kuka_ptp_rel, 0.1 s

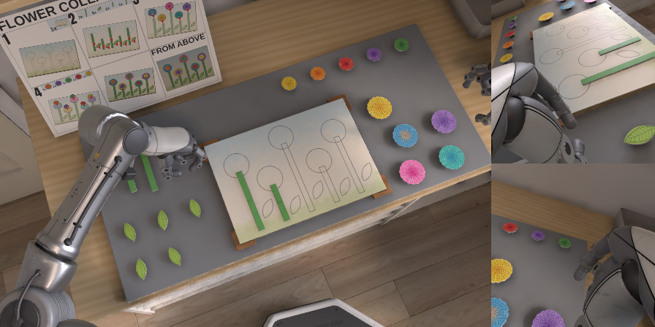R joints 61 99 -54 107 -83 52 -142, 568 -368 160, 2 28 -96, 100 -9 0, 40, tips 13 12 129, 16 89 130, 7 47 80, -11 44 72. L joints 67 67 -54 97 123 -76 -32, 594 247 64, -28 -3 -96, -19 98 3, 5, tips 17 -35 122, 18 -67 124, 7 -47 80, -11 -43 71. Torso joints 574. Base. Camera 250 194 1089, 31 -7 -95, -24 -97 0

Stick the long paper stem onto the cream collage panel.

R: PTP_REL {A1 0.02, A2 0.02, A3 0.02, A4 -0.04, A5 0.07, A6 0.04, A7 -0.06}
R: GRIP(40.2)
L: PTP_REL {A1 0.43, A2 -0.96, A3 0.31, A4 -4.38, A5 0.05, A6 -2.41, A7 -2.56}
L: GRIP(5.5)
